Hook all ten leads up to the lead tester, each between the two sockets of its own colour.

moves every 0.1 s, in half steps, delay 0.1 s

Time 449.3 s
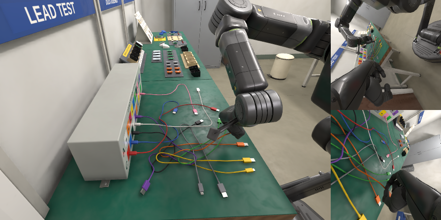C534 R553596356539591514465500594000t517544606i519557607m506546563r490543556l478542551e545515393 L567585238460592504501505400010t518471606i517435608m506457574r490459566l478461560e652506209

R483480528501462502500 L450484605507506523500
R481480529501462502500 L451484607507506523500
R480484531500462500500 L450484605507506523500
R477488534500462500500 L448486605507506523500e445564477
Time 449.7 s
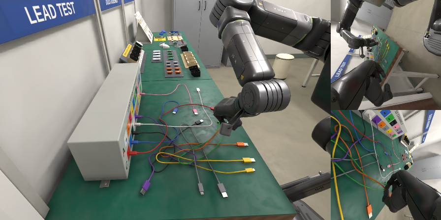C534 R550592361534591523444500583000t517544606i519557607m506546563r490543556l478542551e546510397 L558582257449585509496509400010t518471606i517435608m506457574r490459566l478461560e646512206

R473492535500462500500 L448486605507506523500
R471494536500462500500t503517488i503485491 L450486605507508523500
R469494536500460500500t504520485i504483489 L451486607507506523500
R470494538500462500500t503517488i503485491e515478542 L450486605505506524500
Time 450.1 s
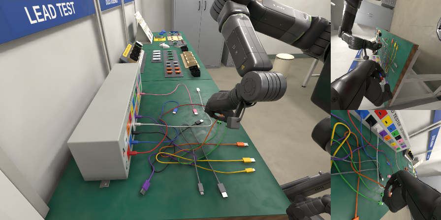C534 R543590369526591532422500563000t517545607i519557607m506546563r490543556l478542551e548507404 L546579280436575517489512401010t518471606i517435608m506457574r490459566l478461560e633528202

R470492538500462500500t504519485i504482489 L446484606506504525500e406650528
R472494538500462500500t505522482i505480486 L448484605506504525500
R472494538501462502500t505525479i505477483 L449484607507506523500
R471496536501462502500t506527475i506475480 L451486607507506523500
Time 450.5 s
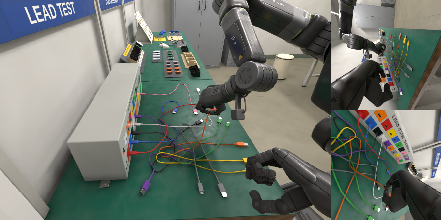C534 R537590376517591538408500540000t517545607i519557607m506546563r490543556l478542551e551503413 L535576301425562522484514402010t518471606i517435608m506457574r490459566l478461560e615557206

R471494534498462501500t507529472i507473477 L450486605505506524500
R471498530498460501500t507527475i506475480 L450486605505506524500
R471498528500462500500t508528472i507473477e524510564 L450484603505506524500e422560588
R470500526500462500500e523524568 L447482602507506523500e429546589
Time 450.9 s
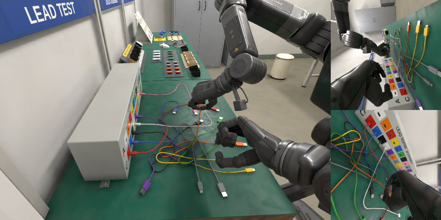C534 R530589382506591540401500514000t517546607i519557607m506546563r490543556l478542551e555502425 L524573322418550527477515404010t518471606i517435608m506457574r490459566l478461560e596576222

R470502524500462500500t507528472e526534573 L441480595509504522500e434534587
R470502524499462502500e530538570 L433478589511504522500
R469502522501462502500e532540572 L426476585511504522500
R471500521500462500500e538538570 L422474580511504522500
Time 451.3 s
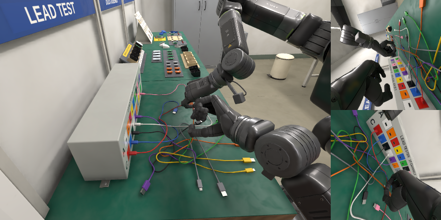C534 R523590387495591541401500488000t517546607i518557607m506546563r490543556l478542551e560508438 L511569341412535533472517406010t518471606i517435608m506457574r490459566l478461560e583584239

R471500521500462500500t506526475i506474480e540530563 L421474576511504522500
R469500522498462501500t507528472i507472477e543530560 L420474574510504520500
R468498520499462502500e543530554 L418470575513504521500e468478539
R471504521500462500500e541530546 L419476577512504519500e438444558
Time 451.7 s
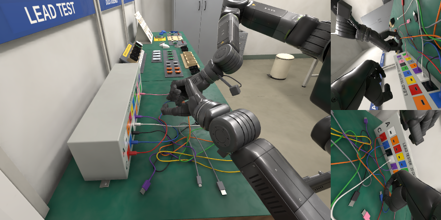C534 R516590391485591538407500462000t517546607i519557608m506546563r490543556l478542551e568514451 L495563357409520537466520408010t518471606i517435608m506457574r490459566l478461560e571582254

R471502521500462500500e539526538 L422474574512504519500e425402543
R474500518500466500500e533524534 L433474560510504518500e450424521
R479500515500470500500e527520525 L441482541508500514500e436348522
R480498510500474500500 L449486532507500510500e447356531
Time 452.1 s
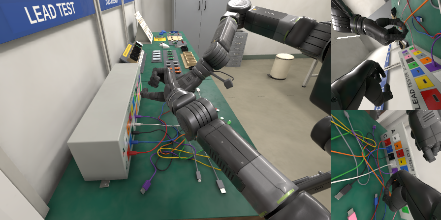C534 R510591395476591533419501441000t517546607i519557608m506546563r490543556l478542551e575520459 L481559372409507541461522411010t518471606i517435608m506457574r490459566l478461560e558568265

R478498511500470500500t506526476i506474480r500500499 L451474525506500513500e460374541
R477504513500466500500t506524478i506476482 L468490524504502507500
R474504512498464501500t507526475i507474479e514512510 L484492515503500503500
R475504508498462501500t507529471i507472476e509510508
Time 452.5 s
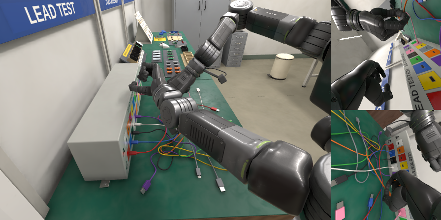C534 R505592398470591528434501425000t517546607i518557608m506546563r490543556l478542551e579521461 L472556378409499542459523411010t518471606i517435608m506457574r490459566l478461560e550547272

R476506505500462500500e501510502 L501498498501500502500
R477504501501460502500e496512499
R477508501501460502500
R476506503501462502500t508528471
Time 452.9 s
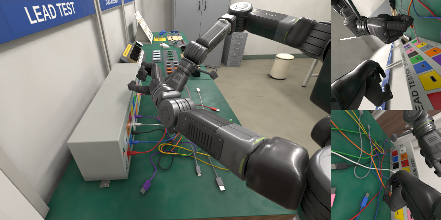C534 R500594398464591518456501410000t517547607i518558608m506546563r490543555l478542551e579523462 L472556378409498542459523412010t518471606i517435608m506457574r490459566l478461560e550546274

R476504503501462502500t507527473i507472477 L501494498
R477506501500462500500t506524477i506475481m500500499l500500499
R476510497501464502500t505521482i505478485m500501498r499501498l500501498
R474510495499468504500t504518485i504481488
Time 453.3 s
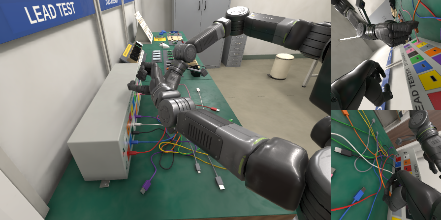C534 R494595399460591509480500402000t517546607i518558608m506546562r490543555l478542550e577527461 L472556378409498542459522412010t518471606i517435608m506457574r490459566l478461560e550546273

R482506495499480504500t503515488i503484491m500500499r500501499l501500500
R493500498501490502500m500499501r500500501
Rt503516488l500499501
hold
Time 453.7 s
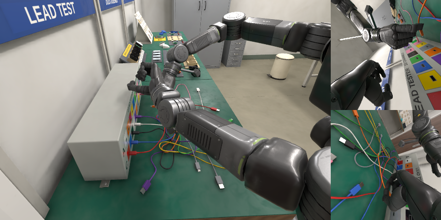C534 R491597398458591504492500400000t518546607i519557608m506546561r490544554l478543549e574531459 L472556378409498542459522412010t518471606i517435608m506457574r490459566l478461560e550546273

Rm500500501l500500501
R501498498l501500501
hold
R503498495 L505498496
R503496495
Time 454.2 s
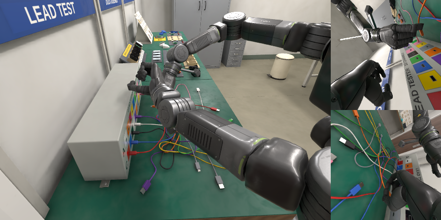C534 R491597398458591504492500400000t518546608i519557608m506545562r490544555l478542550e574531459 L472556378409498542459523412010t518471606i517435608m506457574r490459566l478461560e550547273

hold
hold
L501496498
hold
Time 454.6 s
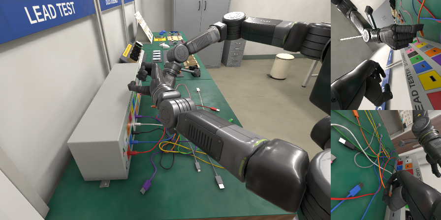C534 R491597398458591504492500400000t518546608i519557608m506545562r490544555l478542550e574531459 L472556378409498542459523412010t518471606i517435608m506457574r490459566l478461560e550547273

R496500495501498502500
R481508491500490506500
R467516487500482508500
R465518488500482508500e471524473
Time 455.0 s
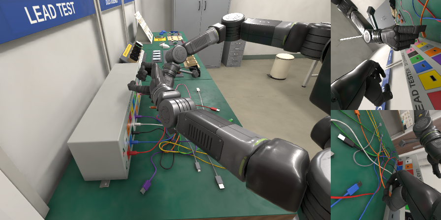C534 R488598397456590502496500400000t518546608i519557608m506545562r490544555l478542550e572532458 L472556378409498542459522412010t518471606i517435608m506457574r490459566l478461560e550547273

R474512489500486506500
hold
R499500498
R501496498
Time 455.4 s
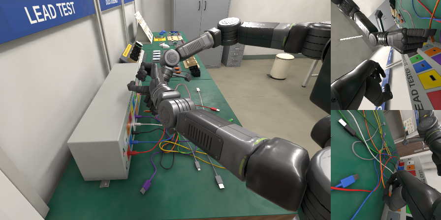C534 R483601395453588498504500400000t518546608i519557608m506545562r490544555l478542550e568536454 L472556378409498542459522412010t518471606i517435608m506457574r490459566l478461560e550546273

hold
hold
hold
hold
hold
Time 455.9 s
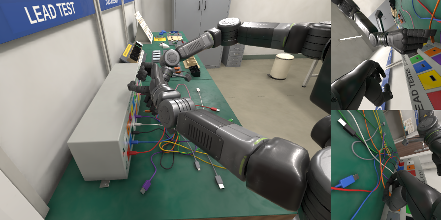C534 R483601395453588498504500400000t518546608i519557608m506545562r490544555l478542550e568536454 L472556378409498542459522412010t518471606i517435608m506457574r490459566l478461560e550546273

R502496499
R502496501
hold
hold
hold
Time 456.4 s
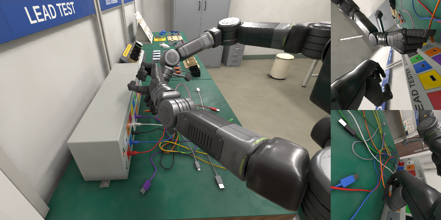C534 R483600395453588498504500400000t518546608i519557608m506545562r490544555l478542550e568536454 L472556378409498542459522412010t518471606i517435608m506457574r490459566l478461560e550546273

hold
R490496501t502514489i502486491
R478496503t502511492i502489494
R471496502t501509493i501491495
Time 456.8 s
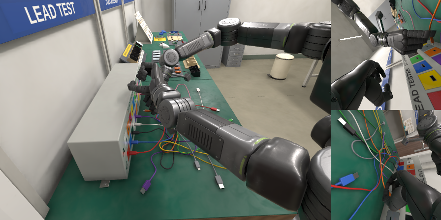C534 R482600395452588498504500400000t518546608i519557608m506545562r490544555l478542550e568536454 L472556378409498542459522412010t518471606i517435608m506457574r490459566l478461560e550546273

R476498503t500507495i499493496 L503498497
R486498502t499506496i498494497
Rt500505496i500495497r500499501
Rt501505497i501495498m500499501l501499501
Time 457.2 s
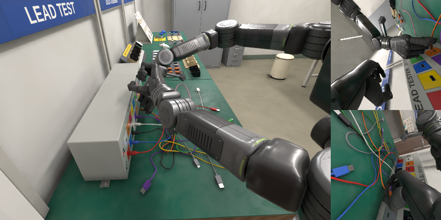C534 R477600396453588498504500400000t517545607i518557609m506545562r490544555l478542551e565538451 L472556378409498542459523412010t518471606i517435608m506457574r490459566l478461560e550546273

Rt501504497i501496498m500499502r500499502l501499502
R502496499m500499503r500499502
Rt501504498m500499503r500499502l500499502
Rm500500503r500499502l500499502
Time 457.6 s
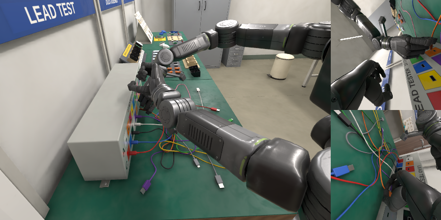C534 R478600396453588498504500400000t517545607i519557609m506544565r490542558l479541552e565538451 L472556378409498542459523412010t518471606i517435608m506457574r490459566l478461560e550546273

Rm500500502
Rr500500501
R501500498m500500501r500500501
R499504496l501500501
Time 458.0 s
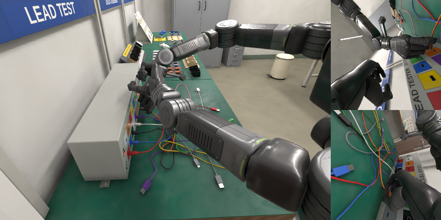C534 R478600396453588498504500400000t517545607i519557609m506544567r490542560l478540554e565538451 L472556378409498542459522412010t518471606i517435608m506457574r490459566l478461560e550546273

R497508497
R497508497
R499506496
R497502497
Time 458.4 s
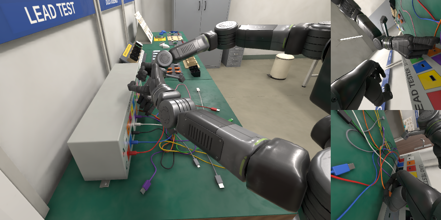C534 R477602396453588498504500400000t517545607i519557609m506544568r490541560l479540555e564539450 L472556378409498542459522412010t518471606i517435608m506457574r490459566l478461560e550546273

hold
R496496499
hold
R498496499
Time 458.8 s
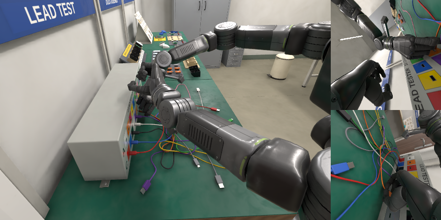C534 R476603396453588498504500400000t517545607i519557609m506544568r490541560l479540555e564539449 L472556378409498542459522412010t518471606i517435608m506457574r490459566l478461560e550546273

hold
hold
Rt501505497m500500499r500500499l500500499
R500494500i501495497l500501499
R500492500t501506496m500500498r500501498l500501498
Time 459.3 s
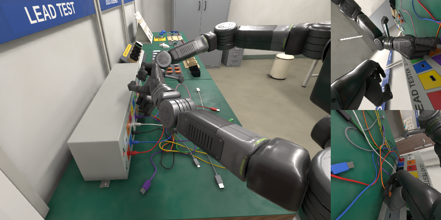C534 R476603396453588498504500400000t517545607i519557609m506544568r490541560l479540555e564540449 L472556378409498542459522412010t518471606i517435608m506457574r490459566l478461560e550546273

R498488501m500500498r500501498
R498488501
R499488502502500499500
R499488502r500500499
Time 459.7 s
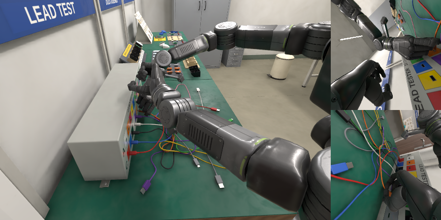C534 R476602396453588498504500400000t518545607i519557608m506544565r490542558l478541553e564539449 L472556378409498542459522412010t518471606i517435608m506457574r490459566l478461560e550546273

R496488501506502500500m500501499
R494490502509502503500e492482494
R494490500510500505500
R491492498510500505500
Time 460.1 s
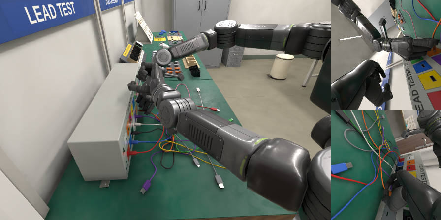C534 R476601396453588501504504400000t518545607i519557608m506545565r490542558l478541553e563537449 L472556378409498542459522412010t518471606i517435608m506457574r490459566l478461560e550546273

R491492498507500504500
hold
hold
hold
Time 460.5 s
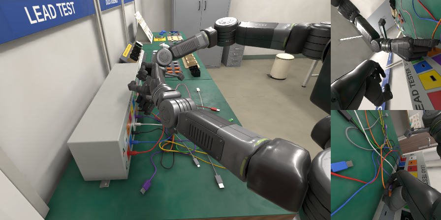C534 R476600396451587505505509400000t518545607i519558608m506545564r490542558l478541553e563535448 L472556378409498542459522412010t518471606i517435608m506457574r490459566l478461560e550546273

R496492501
R498492501
R499494502494502502500
R500496500487502500500
R501496502477502499500
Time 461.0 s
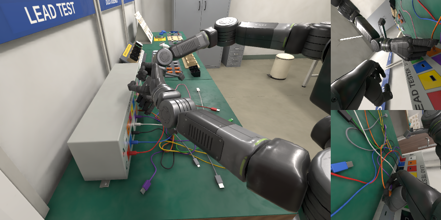C534 R476600396451587503504506400000t518545607i519558608m506545564r490542558l478541553e563535449 L472556378409498542459522412010t518471606i517435608m506457574r490459566l478461560e550546273

R499496502466500500500
R499498504460500500500
R497498505460500500500
R497496503471500500500
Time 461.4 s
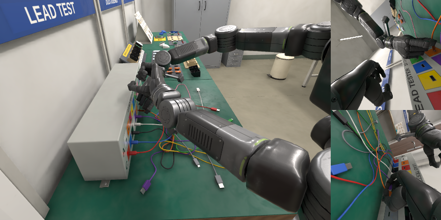C534 R476600396453587484504484401000t518545607i519558608m506545564r490542558l478541553e566543451 L472556378409498542459522412010t518471606i517435608m506457574r490459566l478461560e550546273

R494494502
R494490500507502502500
R493490498521502502500
R493488498532502503500
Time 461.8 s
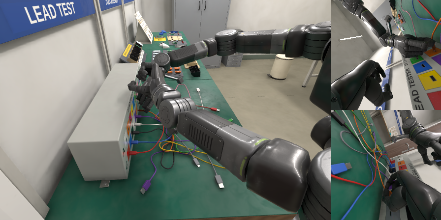C534 R476600396453586480504479402000t518545607i519558608m506545564r490542558l478541553e566547451 L472556378409498542459522412010t518471606i517435608m506457574r490459566l478461560e550547273

R493490498539502505500
R493490498542500506500
R493492496542500506500
R493492496542500506500
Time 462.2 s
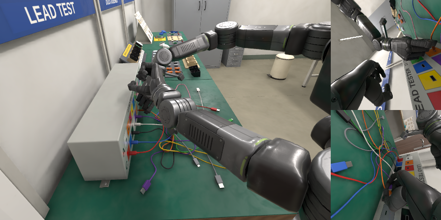C534 R476600397451587502505505400000t518545607i519558608m506545564r490542558l478541553e564539450 L472556378409498542459522412010t518471606i517435608m506457574r490459566l478461560e550546273

R494492495541502504500
R494492495537500505500
R494494495533500505500
R493494496529500506500
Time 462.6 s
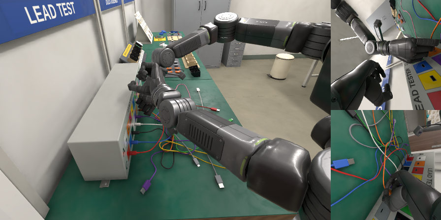C534 R475599397448582524504530405000t518545607i519558608m506545564r490542558l478541553e561531446 L472556378409498542459522412010t518471606i517435608m506457574r490459566l478461560e550546273

R493492498526500505500
R493494498518500503500
hold
hold
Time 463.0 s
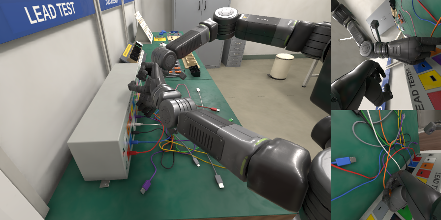C534 R475599397447577535504544410000t518545607i519558608m506545564r490542558l478541553e558526442 L472556378409498542459522412010t518471606i517435608m506457574r490459566l478461560e550546273

hold
R496496499489502499500e504506505
R496498501476502497500
R497498503465502496500
